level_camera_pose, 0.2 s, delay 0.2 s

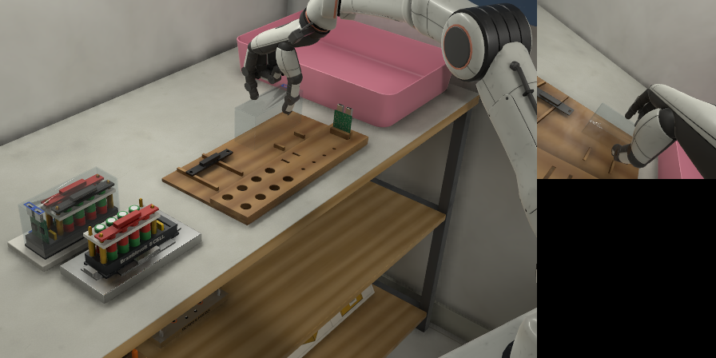R 31 734 1466, -2 100 1, -77 -2 63, 43, tips 22 22 176, 21 111 178, 9 62 104, -14 57 89, -31 56 81. Camera 1604, 2 54 84, 100 -4 0
R508683617498600501423498563043t500500500i500500500m500500500r500500500l500500500

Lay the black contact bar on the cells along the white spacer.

R508675617498600501423498563043i500501500m500500501r500500504l500500503
